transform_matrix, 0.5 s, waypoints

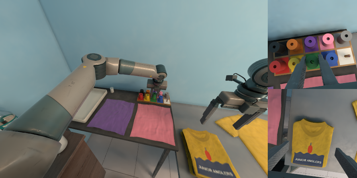R 457 -325 1008, 0 0 -100, 1 -100 0, 128. L 723 -35 921, 37 0 -93, -1 -100 0, 32. Base. Head 11 36. Camera 142 15 1381, 79 16 -58, 20 -98 0
right matrix: 1.000 0.009 0.000 0.457 0.009 -1.000 0.004 -0.325 0.000 -0.004 -1.000 1.008; gripper: 0.128
left matrix: 0.927 -0.011 0.374 0.723 -0.011 -1.000 -0.002 -0.035 0.374 -0.002 -0.927 0.921; gripper: 0.032
base: 0.000 0.000 0.000
head: 0.200 0.621

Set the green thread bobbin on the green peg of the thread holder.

left matrix: 0.927 -0.012 0.374 0.723 -0.012 -1.000 -0.002 -0.035 0.374 -0.002 -0.927 0.907; gripper: 0.027
